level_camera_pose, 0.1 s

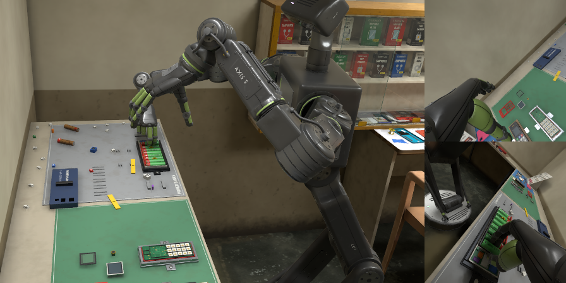R -172 804 1679, 1 100 0, 26 0 -97, 20, tips 15 28 124, 24 63 125, 6 63 125, -10 42 56, -22 42 51. L -78 429 1003, 0 100 0, 100 0 7, 96, tips 15 12 123, 21 -106 124, 4 -106 125, -13 -107 122, -28 -104 102. Base. Camera 840, 3 43 90, 100 -7 0
R457701670501600500526500403020t500500500i500500500m500500500r500500500l500500500 L480607501500600500600500507096t500500500i500500500m500500500r500500500l500500500 B500500500

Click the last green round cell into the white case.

R456698670498600508525508404025i501506501m500505502r500501500
